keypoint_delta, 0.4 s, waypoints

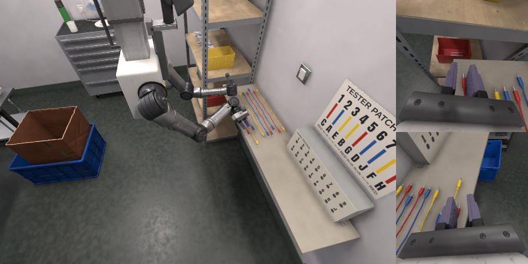R 290 921 804, 50 47 -73, -83 0 -56, 22. L 208 923 1227, -6 47 88, 100 0 7, 20. Base. Camera 1004, -2 77 64, 100 3 0

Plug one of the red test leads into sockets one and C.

R534547518484502486479502493 L526546498485500501485500495 B500500500
